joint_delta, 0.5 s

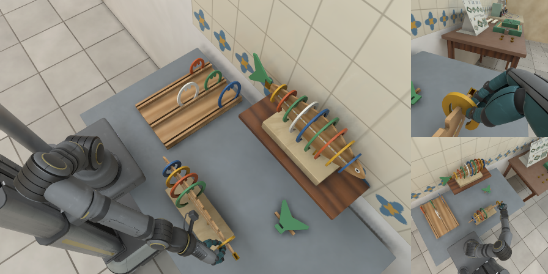R joints -51 -30 -125 120 126 3 -108, 239 -451 191, 61 -1 -79, -3 -100 -1, 2, tips 14 33 105, 18 47 105, 4 48 105. Torso joints 584. Base. Camera 152 -506 1145, 25 35 -90, 80 -60 -1

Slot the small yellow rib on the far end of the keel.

R513469513491476491486498t501507498i499495498m500498499 B500500500
